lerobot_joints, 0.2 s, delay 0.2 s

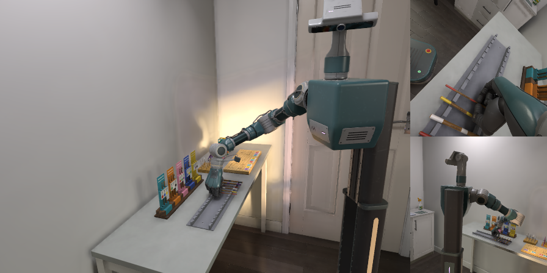R joints 23 59 -46 94 71 -60 -43, 436 -297 10, -13 -29 -95, 42 85 -32, 0, tips 17 36 106, 19 52 108, 6 43 72, -9 40 64, -21 39 58. Torso joints 792. Base. Camera 523 851 625, -3 -96 -26, -100 4 -5
{"j1.pos": 22.6, "j2.pos": 59.1, "j3.pos": -45.6, "j4.pos": 93.6, "j5.pos": 71.4, "j6.pos": -59.9, "j7.pos": -43.1, "grip.pos": 0, "thumb_x.pos": 17.2, "thumb_y.pos": 36.4, "thumb_z.pos": 106.2, "index_x.pos": 19.0, "index_y.pos": 52.0, "index_z.pos": 108.0, "middle_x.pos": 6.0, "middle_y.pos": 43.4, "middle_z.pos": 72.0, "ring_x.pos": -9.4, "ring_y.pos": 40.5, "ring_z.pos": 64.0, "little_x.pos": -21.0, "little_y.pos": 39.2, "little_z.pos": 58.0, "t1.pos": 791.7, "forward.pos": 0.0, "left.pos": 0.0, "turn_left.pos": 0.0}

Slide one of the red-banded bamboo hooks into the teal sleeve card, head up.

{"j1.pos": 23.0, "j2.pos": 60.1, "j3.pos": -45.1, "j4.pos": 95.2, "j5.pos": 71.9, "j6.pos": -60.9, "j7.pos": -42.3, "grip.pos": 0, "thumb_x.pos": 17.3, "thumb_y.pos": 38.1, "thumb_z.pos": 105.4, "index_x.pos": 19.0, "index_y.pos": 50.1, "index_z.pos": 107.1, "middle_x.pos": 5.9, "middle_y.pos": 43.5, "middle_z.pos": 71.2, "ring_x.pos": -10.4, "ring_y.pos": 40.5, "ring_z.pos": 63.0, "little_x.pos": -20.5, "little_y.pos": 40.2, "little_z.pos": 56.2, "t1.pos": 791.8, "forward.pos": 0.1, "left.pos": 0.2, "turn_left.pos": 0.0}
